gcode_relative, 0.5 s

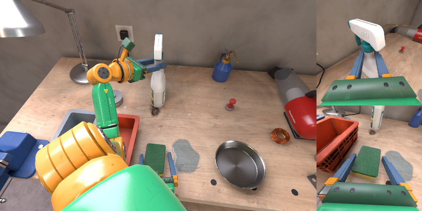R 224 235 21, 50 75 -44, 83 -56 0, 80. L 403 442 190, 94 8 -32, 9 -100 2, 30. Camera 100 65 557, 39 49 -78, 79 -62 0

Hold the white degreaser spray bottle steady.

T1 G91 G1 X-0.6 Y-0.5 Z0.3
T2 G91 G1 X-39.7 Y-22.3 Z64.4 A0.6 B0.2 C0.2 S24.4
